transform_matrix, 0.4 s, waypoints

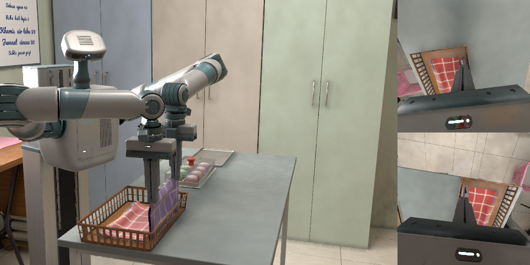R 621 -257 132, 2 3 -100, -94 -33 -2, 2. L 551 -63 134, 3 -1 -100, 94 33 2, 2. Base. Camera 1381 -1154 569, -55 81 -21, 82 57 2
right matrix: 0.334 -0.943 0.015 0.621 -0.942 -0.333 0.026 -0.257 -0.019 -0.023 -1.000 0.132; gripper: 0.002
left matrix: -0.332 0.943 0.027 0.551 0.943 0.333 -0.013 -0.063 -0.021 0.021 -1.000 0.134; gripper: 0.002
base: 0.000 0.000 0.000

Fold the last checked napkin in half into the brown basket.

right matrix: 0.335 -0.939 0.076 0.604 -0.942 -0.333 0.049 -0.264 -0.021 -0.088 -0.996 0.121; gripper: 0.004
left matrix: -0.332 0.939 0.089 0.534 0.943 0.332 0.010 -0.070 -0.020 0.087 -0.996 0.122; gripper: 0.003
